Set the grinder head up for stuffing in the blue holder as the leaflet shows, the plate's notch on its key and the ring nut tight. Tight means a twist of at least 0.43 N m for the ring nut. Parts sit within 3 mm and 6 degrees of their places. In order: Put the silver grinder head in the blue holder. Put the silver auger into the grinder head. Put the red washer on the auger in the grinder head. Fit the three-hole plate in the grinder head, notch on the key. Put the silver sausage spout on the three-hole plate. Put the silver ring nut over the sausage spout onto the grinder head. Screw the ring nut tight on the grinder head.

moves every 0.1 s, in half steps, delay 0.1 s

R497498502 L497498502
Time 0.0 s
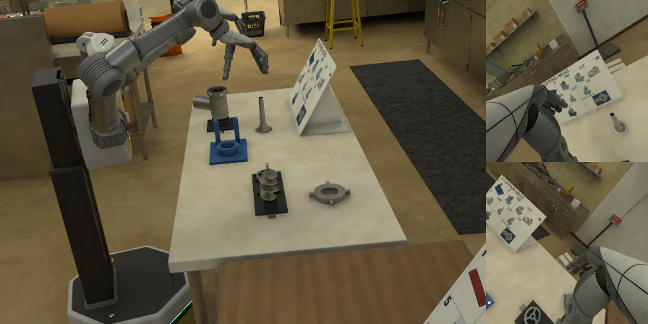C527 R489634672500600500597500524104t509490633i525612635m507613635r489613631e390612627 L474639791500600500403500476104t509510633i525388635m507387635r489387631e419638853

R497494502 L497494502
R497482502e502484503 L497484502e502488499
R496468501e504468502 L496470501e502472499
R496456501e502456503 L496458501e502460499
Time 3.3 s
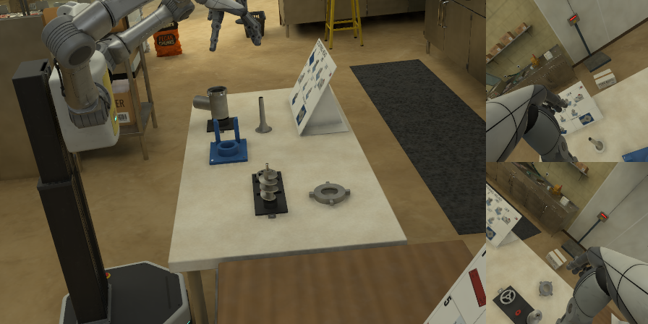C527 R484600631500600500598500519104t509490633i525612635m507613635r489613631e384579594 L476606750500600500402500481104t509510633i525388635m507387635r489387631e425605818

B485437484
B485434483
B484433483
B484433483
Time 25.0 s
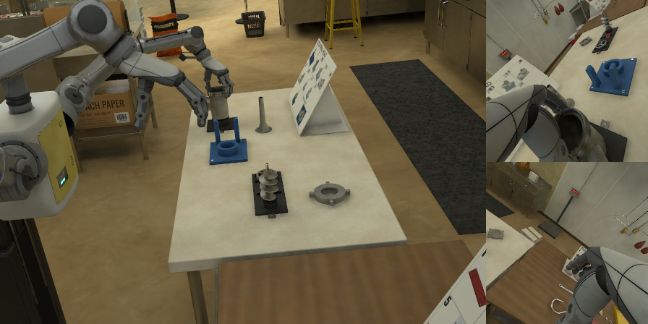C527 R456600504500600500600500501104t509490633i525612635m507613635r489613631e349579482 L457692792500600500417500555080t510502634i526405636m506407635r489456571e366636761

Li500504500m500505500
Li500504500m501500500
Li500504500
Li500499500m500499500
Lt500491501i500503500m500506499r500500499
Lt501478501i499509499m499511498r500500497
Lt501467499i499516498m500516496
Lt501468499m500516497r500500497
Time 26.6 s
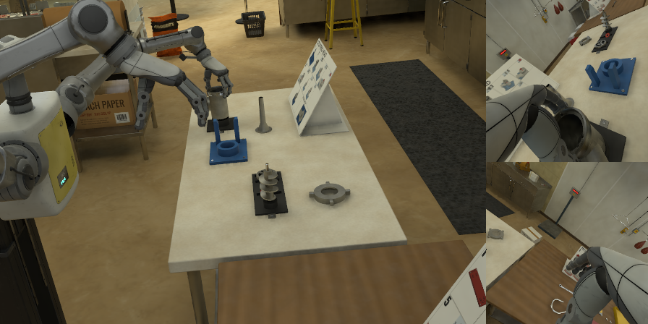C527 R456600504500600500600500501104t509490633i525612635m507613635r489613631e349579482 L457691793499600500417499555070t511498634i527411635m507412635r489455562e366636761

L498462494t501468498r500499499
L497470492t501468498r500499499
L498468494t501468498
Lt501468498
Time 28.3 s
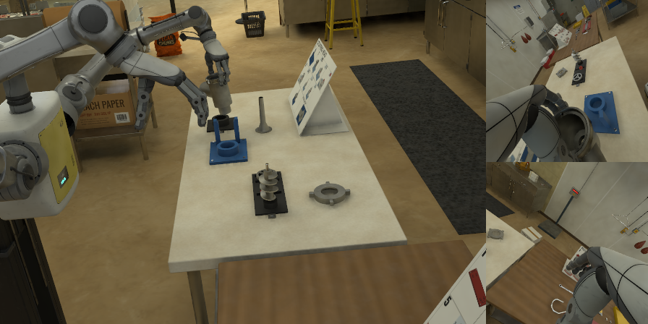C527 R456600504500600500600500501104t509490633i525612635m507613635r489613631e349579482 L460667760499600501446499584069t511497634i527410635m506413635r489454560e367628759

L507470384500534500500t501470498e542512489
L509492387500536500500t501470498e545518487
L508518393500536500500t501470498i497517498e548526488
L507542404500534500500t501470498e543534488
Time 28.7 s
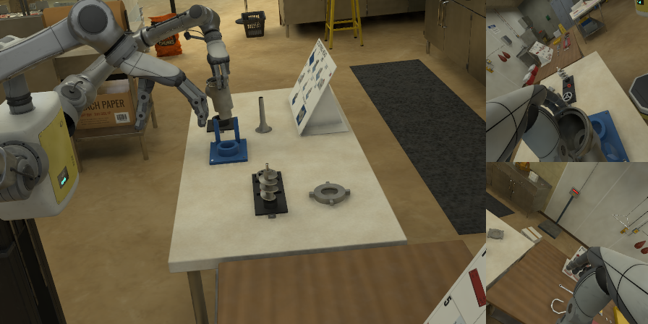C527 R456600504500600500600500501104t509490633i525612635m507613635r489613631e349579482 L463663737499600501469498595069t511497634i527410635m506413635r489454560e374630758

L504556420500532500500t501470498e541538488
L502554444500528500500t501470498e541536488
L499538471500520500500t501470498e530526490
L496520488500512500500t501469498i498516498e513514493
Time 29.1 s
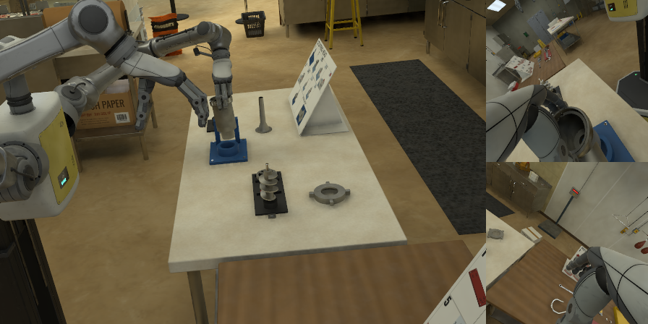C527 R456600504500600500600500501104t509490633i525612635m507613635r489613631e349579482 L465676720499600502493498600069t511497634i526410635m506413635r489454560e382638756

Lt501469498
L495488496t501469498
Lt501470498
Lt501470498
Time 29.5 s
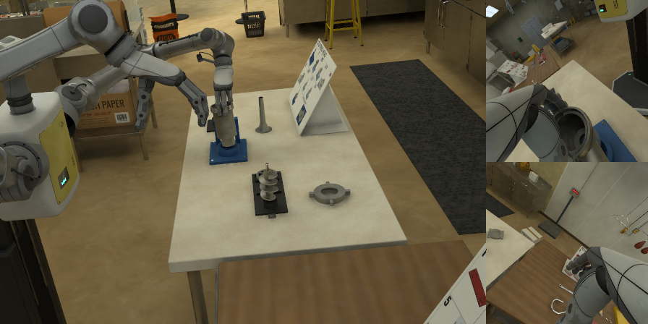C527 R456600504500600500600500501104t509490633i525612635m507613635r489613631e349579482 L465680719499600501498499600069t511497634i526409635m506413636r489454560e383639755

Lt501470498
Lt501470498
L498488497503500500500t501470498
L498488497506500501500t501470498
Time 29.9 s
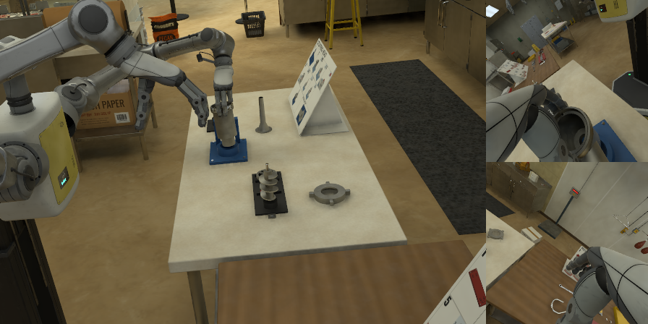C527 R456600504500600500600500501104t509490633i525612635m507613635r489613631e349579482 L465680719499600501498499600069t511497634i526409635m506413636r489454560e383639755

L498488497507502503500t501470498
L499488498508502504500t501470498
L499488498508502504500t501470498
L499488498508502504500t501470498
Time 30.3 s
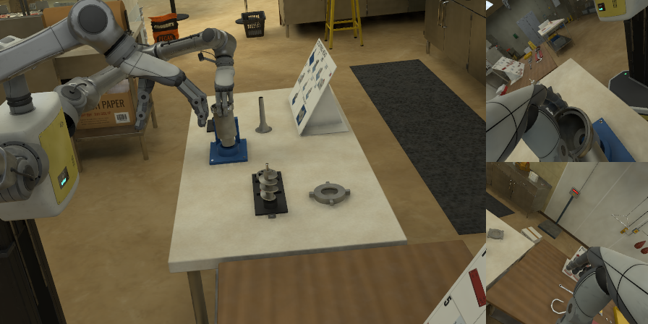C527 R456600504500600500600500501104t509490633i525612635m507613635r489613631e349579482 L465681720496600506499494600069t511497634i526409635m506413636r489454560e385639754

L499488496508502504500t501470498
L499488496508502504500t501470498
L498488497507502503500t501470498
L498488497507500503500t501470498
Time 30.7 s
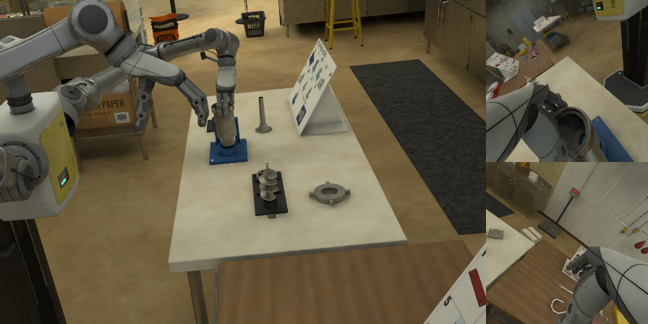C527 R456600504500600500600500501104t509490633i525612635m507613635r489613631e349579482 L466681720493599510501490599070t511497634i526409635m506413636r489454560e388640753

L498490497507500503500t501470498
L498494497t501470498
L498498497t501470498m501514496
L496500495t501470498
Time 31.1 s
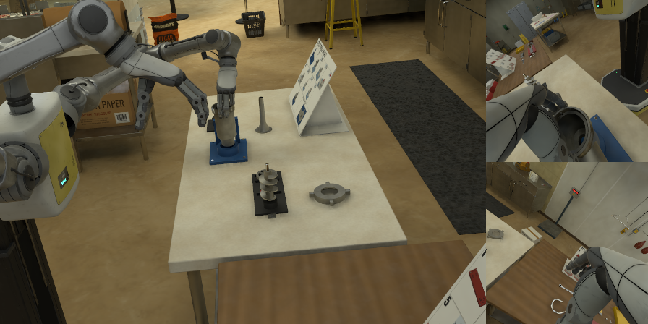C527 R456600504500600500600500501104t509490633i525612635m507613635r489613631e349579482 L466682720491599513501487599070t511497634i526409635m506413636r489454560e389640752

L496498495t501470498
L495498496t501470498
L496498495t501470498
L498498497t501470498
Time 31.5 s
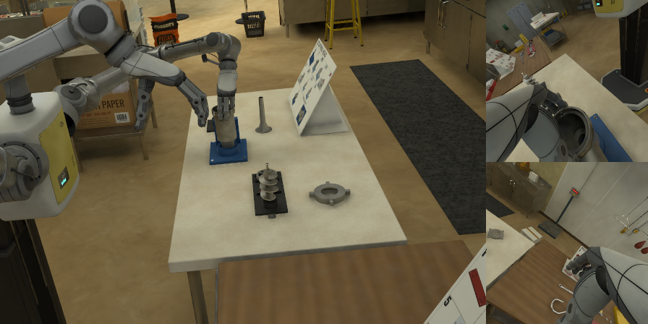C527 R456600504500600500600500501104t509490633i525612635m507613635r489613631e349579482 L466684720491599513501487599070t511497634i526409635m506413635r489454560e389641753

L498498497t501470498
L498498497t501470498
L496498495t501470498
L496498495t501470498
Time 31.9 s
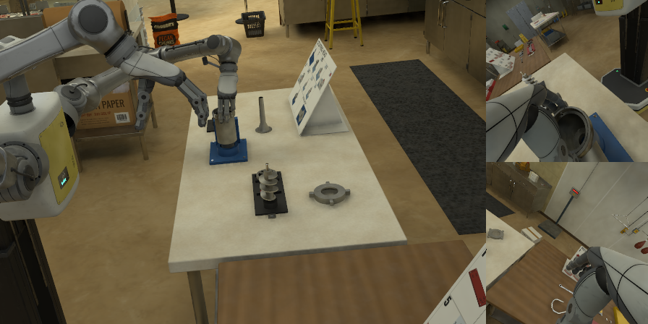C527 R456600504500600500600500501104t509490633i525612635m507613635r489613631e349579482 L466687720491599513501487599069t511497634i526409635m506413635r489454560e389642753

L496498495t502470498
L498496497t502470498
L496496498t502470498
L496498498t502470498
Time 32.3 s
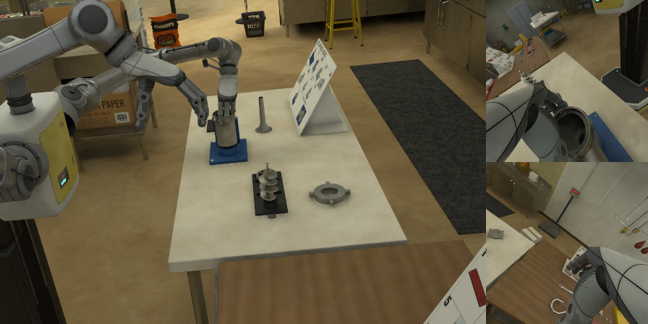C527 R456600504500600500600500501104t509490633i525612635m507613635r489613631e349579482 L466689720491599513501487599069t511497634i526409635m506413635r489454560e389643753

L498498497t502470498
L496498495t502470498
L496498495t502470498
Lt502470499
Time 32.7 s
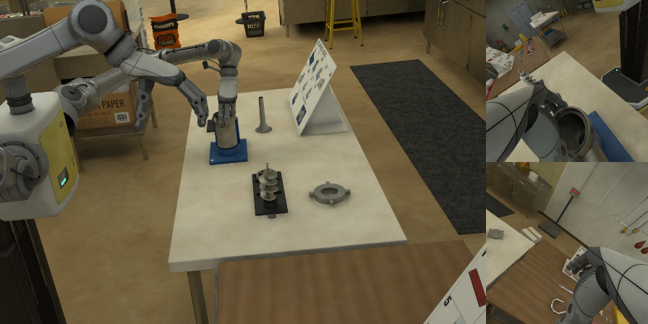C527 R456600504500600500600500501104t509490633i525612635m507613635r489613631e349579482 L466690720491599513501487599069t511497634i526410635m506413635r489454560e389643753

Lt502470498m500514497
L499490498t502470498i498516499
Lt502469498
L496490498502500499500t502470499
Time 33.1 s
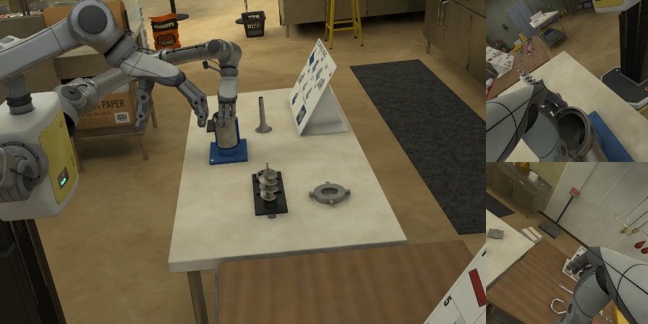C527 R456600504500600500600500501104t509490633i525612635m507613635r489613631e349579482 L466690720491599513501487599069t511497634i526409635m506413635r489454560e389644753

Lt502470498
Lt502470498
Lt502470498i498517498
L496500498500500500500t501480500i499511499m500510498
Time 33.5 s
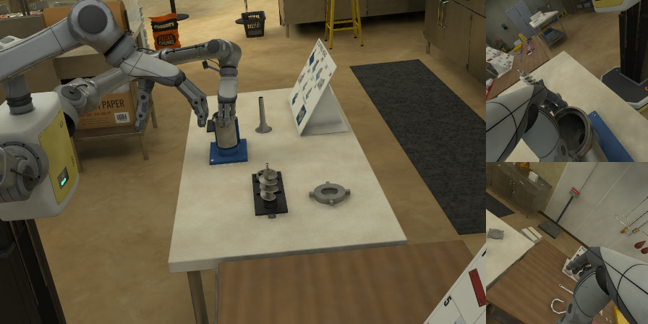C527 R456600504500600500600500501104t509490633i525612635m507613635r489613631e349579482 L466690720492599513501487599069t511496634i527409635m506413635r489454560e389643753

Lt500495500i500503500m500502500
L496500498t500501500i500499500m500499500
Li500499500
Li500498500m500499500
Lt500499500m500499500
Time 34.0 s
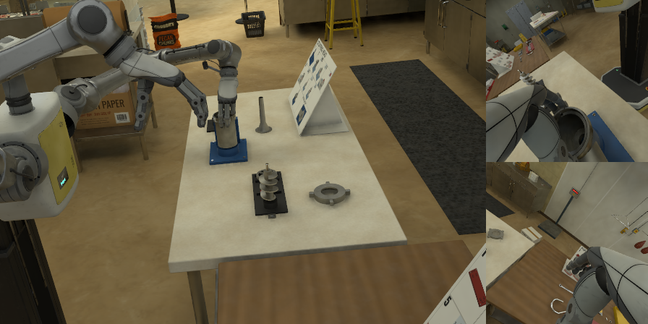C527 R456600503500600500600500501104t509490633i525612635m507613635r489613631e349579482 L466690720491599513501487599074t510500634i527408635m506411635r489454560e389644753

Lt500502500i500496500m500496500
Lt499506500i499490500m500489500r500502504
Lt499508500i499487500m501484500r500501506
Lt499509499i499489500m501483500r500501506
Lt499505499i500490499m501487499r500501506
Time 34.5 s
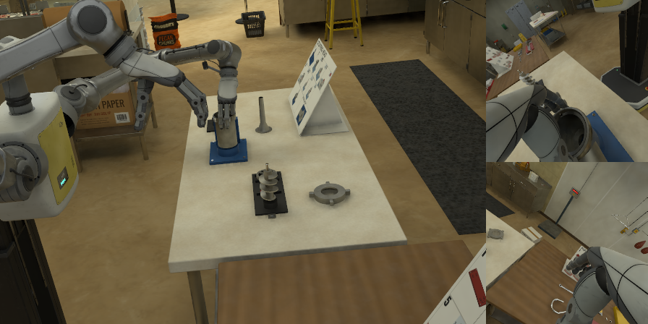C527 R456600503500600500600500501104t509490633i525612635m507613635r489613631e349579482 L466691720491599513501487599090t509506634i526398635m506401636r489455563e389644753

Lt500502500m500492500r500501505
L497494500i500496500r500501504
L497480500m500499500
L497464500
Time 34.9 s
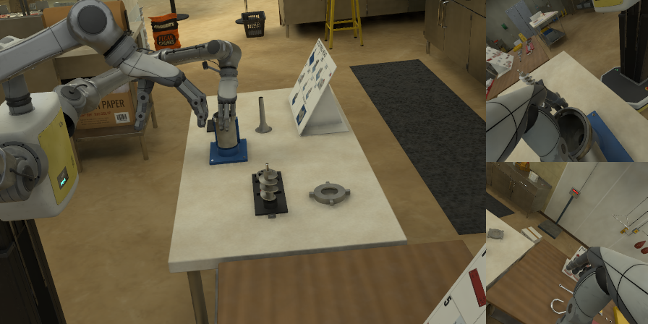C527 R456600503500600500600500501104t509490633i525612635m507613635r489613631e349579482 L466690720491599513501487599104t509510633i526388635m507387635r489456570e389644753

L499452498
L499452498
L497460500
L497470500
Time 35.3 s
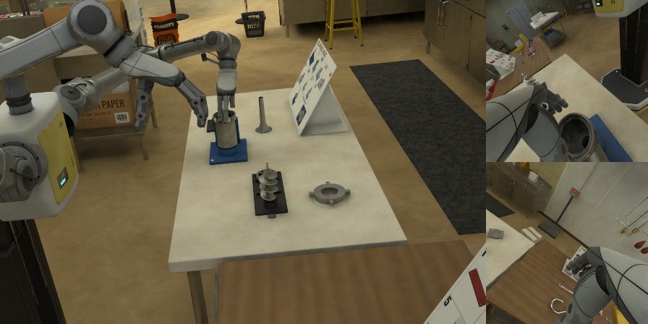C527 R456600503500600500600500501104t509490633i525612635m507613635r489613631e349579482 L466682720492599513501487599104t509510633i526388635m507388635r489456571e389641752

L497484500
hold
hold
hold
hold
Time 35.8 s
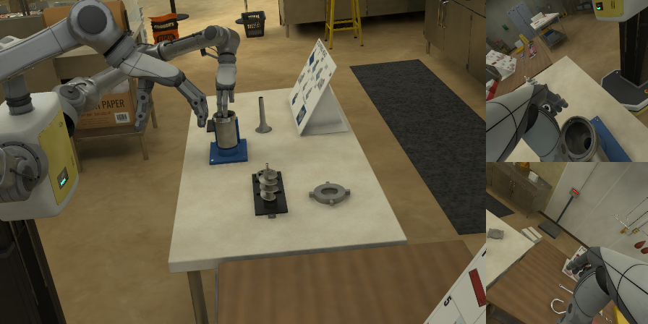C527 R456600503500600500600500501104t509490633i525612635m507613635r489613631e349579482 L466678720491599513501487599104t509510633i526388635m507388635r489456571e390639752

hold
L498500501
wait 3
L500480490500488500500t501495501i500503501m500503500
L505464479499478498500t501491501i500506500m500506500
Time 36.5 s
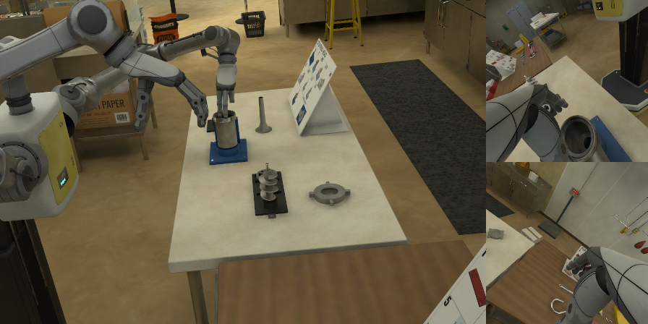C527 R456600503500600500600500501104t509490633i525612635m507613635r489613631e349579482 L466678720491599513501487599104t509510633i526388635m507388635r489456571e390640752

L511470457499470496500t502489501i500509500m500509500
L517486438499466496500t502489500i500510499m500510500
L522496425498464497500t502489500i500510500m500511500
L524500421498464497500t502489500i500510500m500511500e514500492
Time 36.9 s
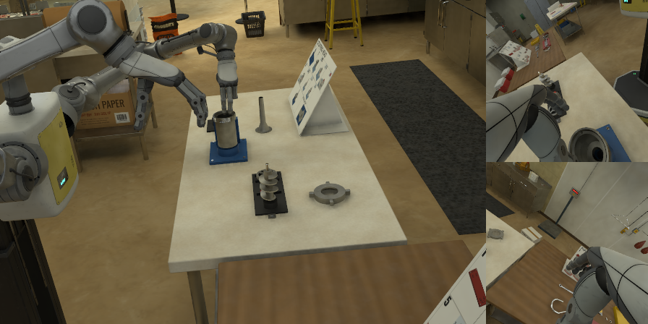C527 R455600503500600500600500501104t509490633i525612635m507613635r489613631e349579482 L468673712491599511481487597085t511499634i526398635m507397635r489456571e390638752

L524500421499464496500t502489500i500511500m500511500e517496490
L523498419498464494500t502489500i500511500m500511500
L523500419498464494500t502490500i500511500m500511500
L524500421498464494500t501492500i500510500m500511500
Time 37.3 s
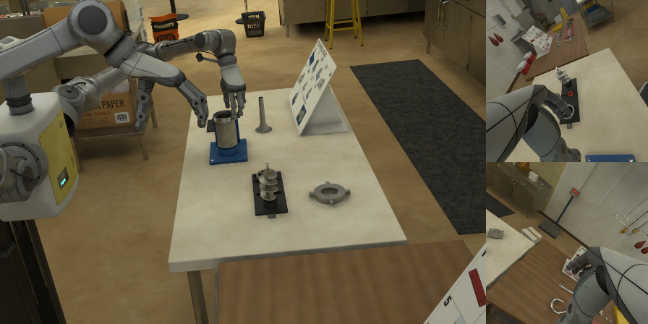C527 R456601503500600500600500501104t509490633i525612635m507613635r489613631e349580482 L474674695490599508456488589058t513485634i526411635m507410635r489456571e393637750

L524500421499464496500t500495500i499504500m500503500
L524498421499464496500t500502500i500501500
L524500421498464494500t500501500i500502500m500502500
L524500421500464493500t500497500
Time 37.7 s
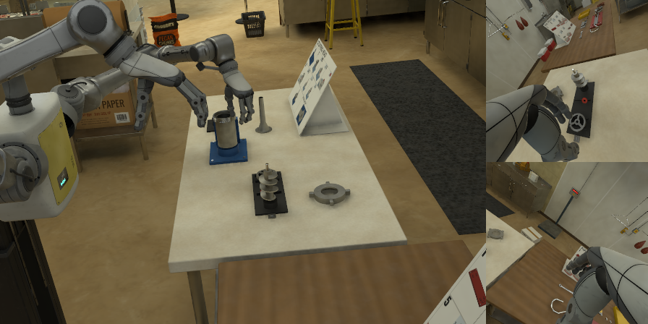C527 R456600503500600500600500501104t509490633i525612635m507613635r489613631e349579482 L480674678490599505433489574043t514478634i525419635m507418635r489456571e400639746

L523500419500464493500t501484497i499507499m500508498r500500498
L523500419498464494500t500498500i500501500m500501500r500500501
L524500421499464496500i500499500
L524500421499464496500
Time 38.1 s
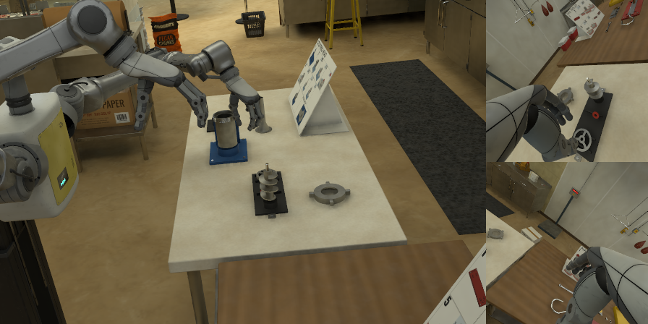C527 R456600503500600500600500501104t509490633i525612635m507613635r489613631e349579482 L486674661493600502416492554030t515470633i525424635m507424634r489456570e410641738

L523502419501464494500
L523500419501464494500e557500429
L524500421501464494500
L522500422501464494500
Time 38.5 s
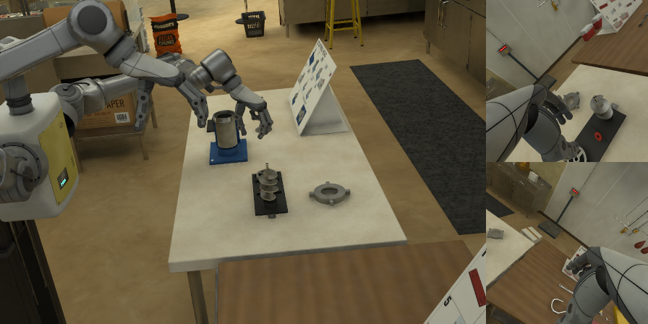C527 R456601503500600500600500501104t509490633i525612635m507613635r489613631e349580482 L492674644494600501405494530039t514477634i525421635m507421635r489456572e422642725

L521502423499464496500
L522504428499464496500
L518518440501464494500
L513532456501466494500
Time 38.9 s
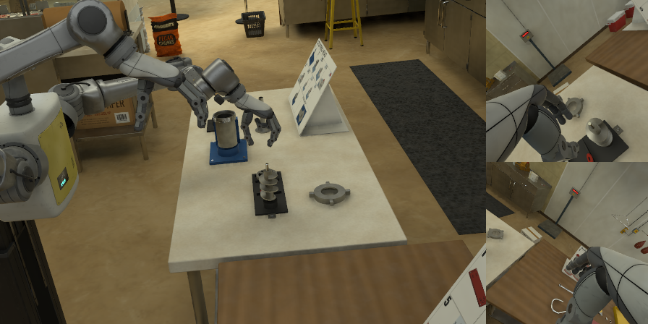C527 R456601503500600500600500501104t509490633i525612635m507613635r489613631e349580482 L497675628497600499400497503039t514477634i525421635m507421635r489456572e433642708

L505540476502472496500
L500536493500478497500
L498522501500488497500
L497508502
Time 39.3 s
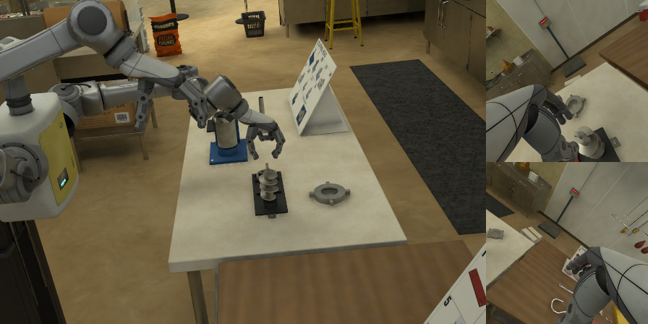C527 R456601503500600500600500501104t509490633i525612635m507613635r489613631e349579482 L500682621499600500402499482039t514477634i525421635m507421635r489456572e436646698

hold
hold
hold
hold
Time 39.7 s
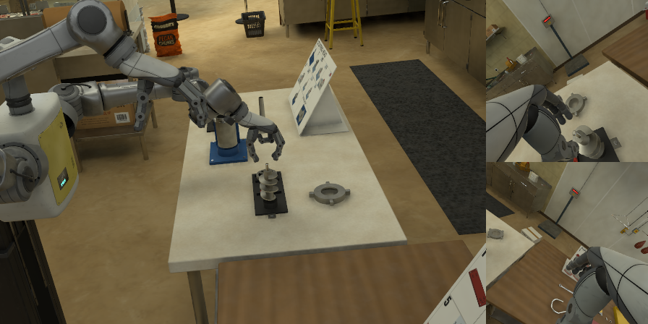C527 R456601503500600500600500501104t509490633i525612635m507613635r489613631e349580482 L500683621500600500402500480039t514477634i525421635m507421635r489456572e437647697

L498498504
L499498506
hold
hold
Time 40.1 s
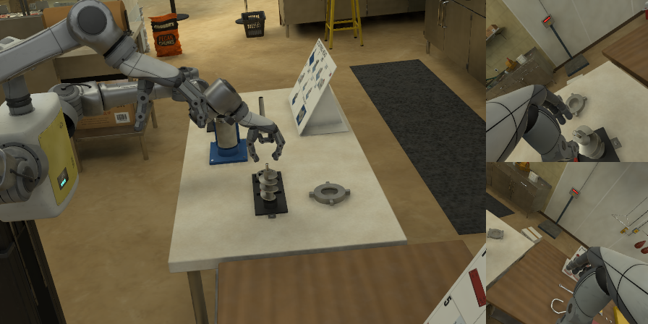C527 R456601503500600500600500501104t509490633i525612635m507613635r489613631e349580482 L500683622500600500402500480039t514477634i525421635m507421635r489456572e437647697

L497498502
hold
L497506502
L497522502
L497536502
L500540503e498516501
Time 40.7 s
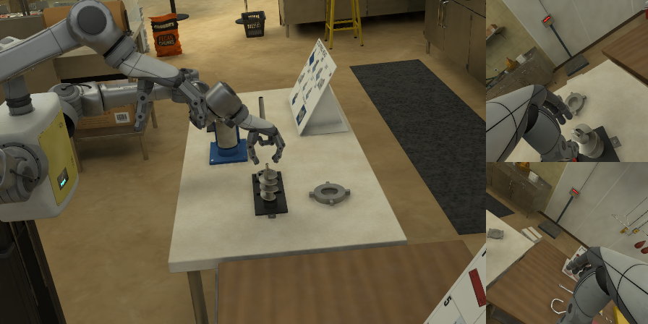C527 R456601503500600500600500501104t509490633i525612635m507613635r489613631e349580482 L500686622500600500402500480039t514477634i525421635m507421635r489456572e436648698

L500536503e500514497
L497528502
L496520501
L497508502
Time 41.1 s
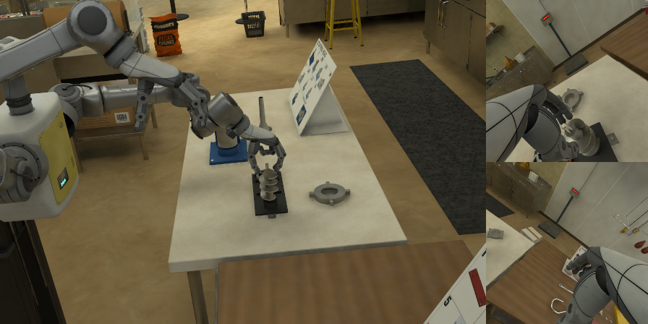C527 R456601503500600500600500501104t509490633i525612635m507613635r489613631e349580482 L500694622500600500402500480039t514477634i525421635m507421635r489456572e436652698

hold
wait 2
Lt501497500i500503500m500503500
Lt501495500i500504500m500505500
Li500504500
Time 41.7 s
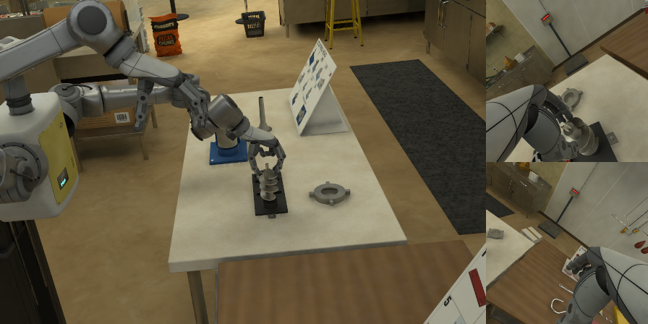C527 R456601503500600500600500501104t509490633i525612635m507613635r489613631e349579482 L500695622500600500402500480036t514475634i525423635m507423635r489456572e436653698

Lt501496500i500504500m500505500
Lt501497500i500504500m500505500
Lt500497500i500504500m500505500
Lt500497500i500504500m500505500
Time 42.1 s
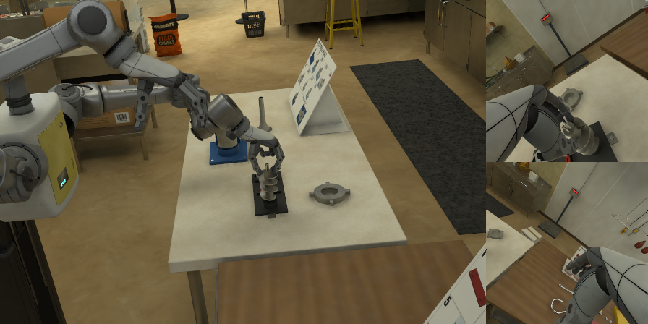C527 R456601503500600500600500501104t509490633i525612635m507613635r489613631e349579482 L500695622500600500402500480026t515470634i525428635m507429635r489456572e436653698

Lt501497500i500504500m500505500
Lt501497500i500504500m500505500
Lt501496500i500504500m500505500
Lt500501500i500502500m500499500
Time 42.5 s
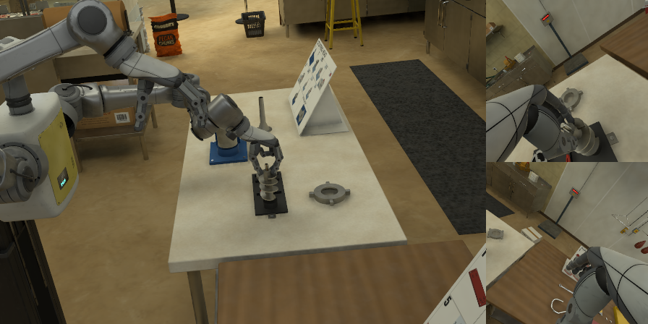C527 R456601503500600500600500501104t509490633i525612635m507613635r489613631e349579482 L500695622500600500402500480019t515468634i526432635m507434636r489456572e436653698

Lt501492498i499503499m500504498r500500499
Lt502483495i499507498m500507496r500500497
Lt502480494i499508497m499510496
Lt501485496i499507498m499507497r500500497
Lt501486496i498508497m500508497r500500497
Lt501486496r500500497
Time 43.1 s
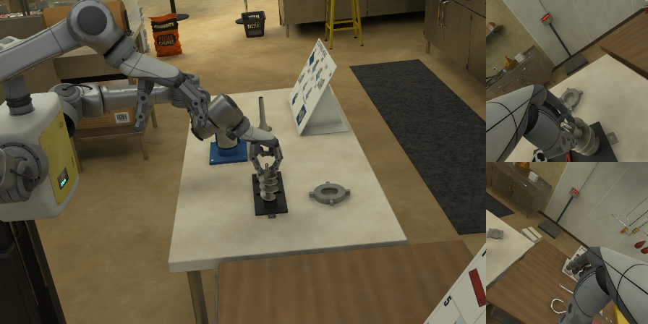C527 R456601503500600500600500501104t509490633i525612635m507613635r489613631e349579482 L500695622500600500402500480015t516466634i526433635m506436635r489456569e436653698

Lt501486496m500507498r500500497
Lt501485495i499509497r500499497
L498490501t501484495m500507497r500499497
L498476501t501484495r500499497
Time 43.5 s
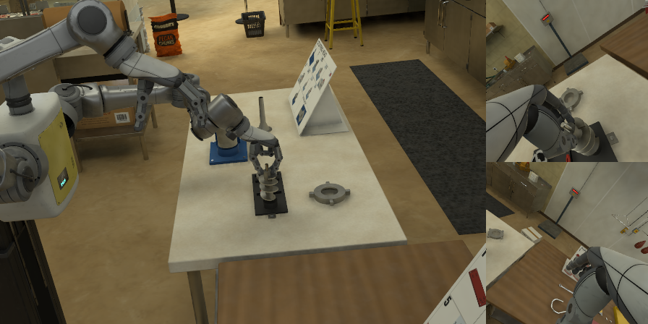C527 R456601503500600500600500501104t509490633i525612635m507613635r489613631e349579482 L500695622500600500402500480015t516466634i525433635m506436635r489456565e436653698

L497458502t501482494i498510497m500508496r500499497
L497444502t501480494i498511497m499509496
L497444502t502479492i498512496m499510495r500499498
L497456502t501479492r500499499
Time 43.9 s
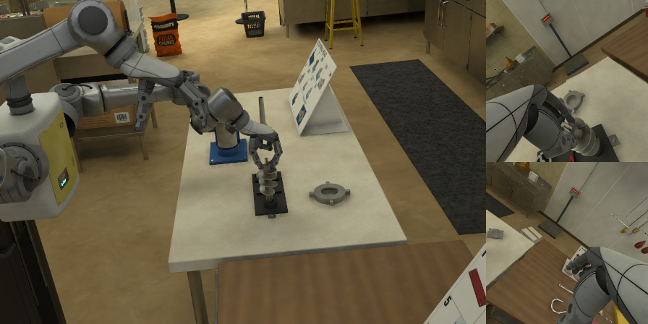C527 R456601503500600500600500501104t509490633i525612635m507613635r489613631e349580482 L500688622500600500402500481015t516466634i526433635m507436635r489455561e436650698

L497472502t501479493
Lt501480493m500509496
Lt501479493
Lt501479493
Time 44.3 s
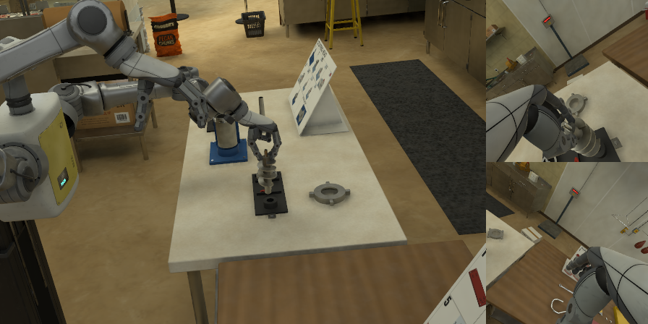C527 R456601503500600500600500501104t509490633i525612635m507613635r489613631e349580482 L500683622500600500402500480014t516465634i526433635m506436635r489454560e436647698

Lt501479493
L493490515500502500500t501479493i497512496
L485482538500506500500t501479493
L478472565500510500500t501479493e477484564
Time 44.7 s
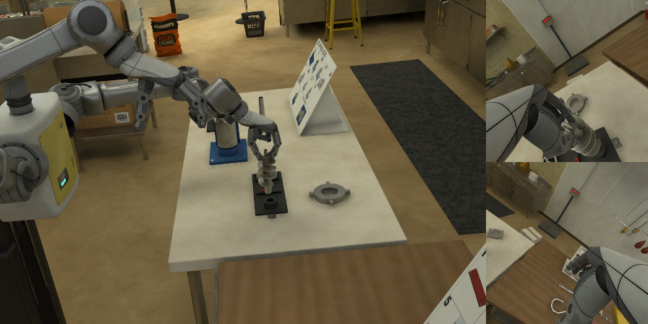C527 R456601503500600500600500501104t509490633i525612635m507613635r489613631e349580482 L499682623500600500402500481014t516465634i526433635m507436635r489454560e436647699

Re506496505 L469464587497514500500t501479493e462480587
L464458597497516500500t501479493e451478595
L462458601500516500500t501479493
L466458599500516500500t501479493
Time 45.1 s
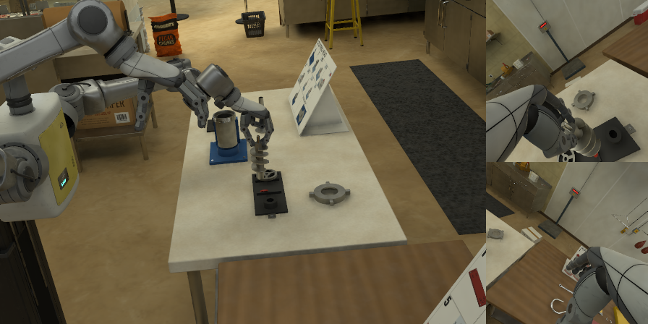C527 R456600503500600500600500501104t509490633i525612635m507613635r489613631e349579482 L494677639501600499400500490015t516465634i526433635m507436635r489454560e428643716

L466460599500516500500t501479493
L466458599498516501500t501479493
L464458600498518501500t501479493
L464458600500518500500t501479492
